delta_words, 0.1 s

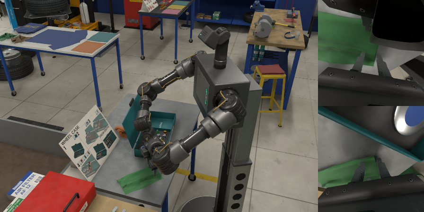R -61 1302 1355, 8 99 -15, 90 0 44, 36. L -26 1302 1285, -8 99 15, 90 0 44, 36. Base. Camera 2168, -1 54 84, 100 2 0

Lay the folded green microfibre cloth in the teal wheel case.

R right 1 down 4 L down 3 tipaway 0 B500500500
